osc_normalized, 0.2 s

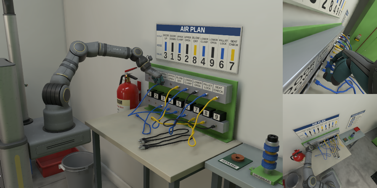R 618 -79 1048, 40 1 -92, 2 -100 0, 2, tips 15 28 90, 16 47 91, 6 38 52. Base. Camera -356 -1190 1426, 58 77 -28, 80 -60 0

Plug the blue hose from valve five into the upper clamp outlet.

[0.022, 0.006, 0.015, -0.006, -0.175, -0.069, 1.00, 0.000, 0.000, 0.000, 0.000, 0.000, 0.000, 0.000, 0.000, 0.000, 0.000, 0.000, 0.000]
